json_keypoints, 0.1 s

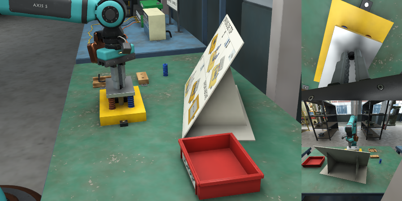R 533 -278 99, 1 0 -100, -99 -17 -1, 12. Camera 99 -1221 465, 46 80 -38, 85 -52 -6
{"arm": {"points": [532.6, -278.5, 219.3, 549.1, -275.6, 99.5, 517.8, -281.0, 99.2]}}

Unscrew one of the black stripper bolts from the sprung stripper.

{"arm": {"points": [533.7, -278.6, 220.1, 540.6, -271.3, 100.1, 525.9, -285.4, 100.1]}}
